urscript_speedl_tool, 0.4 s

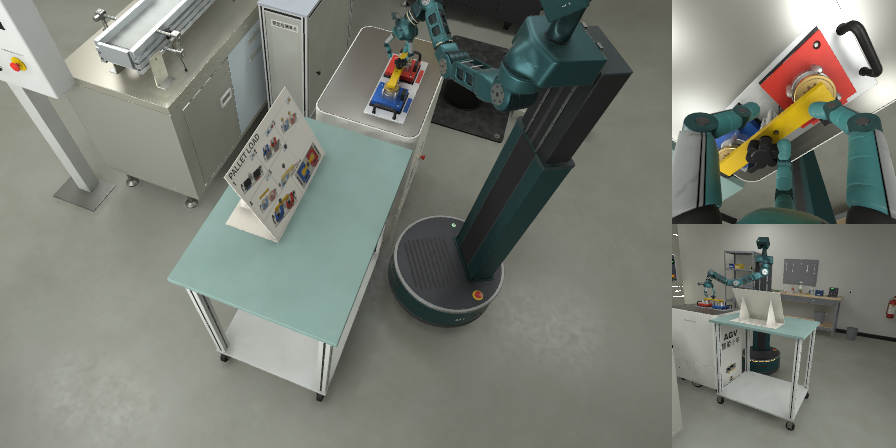R 319 1147 1585, 0 100 1, 100 0 -4, 59, tips 0 -41 152, 36 21 152, -26 15 150. Base. Camera 2128, 4 83 55, 100 -5 0

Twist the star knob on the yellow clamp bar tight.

speedl(in_tool([-0.045, -0.029, 0.000, 0.00, -0.01, -0.14]), a=5)
rq_move(132)
set_thumb([0.000, 0.000, 0.000])
set_index([0.000, 0.000, 0.000])
set_middle([-0.014, 0.009, -0.001])
set_base([0.000, 0.000, -0.002])
